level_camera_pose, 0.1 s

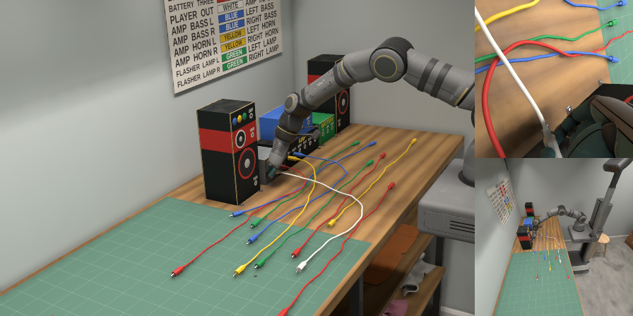R 57 635 1533, -20 82 54, -49 39 -78, 1, tips 17 30 89, 15 49 92, 5 37 53. Base. Camera 664, -3 35 93, 100 7 0
R514659633480582554451539422001t500500500i500500500m500500500 B500500500

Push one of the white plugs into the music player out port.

R513658634480582554450539423000t498513494i503485491
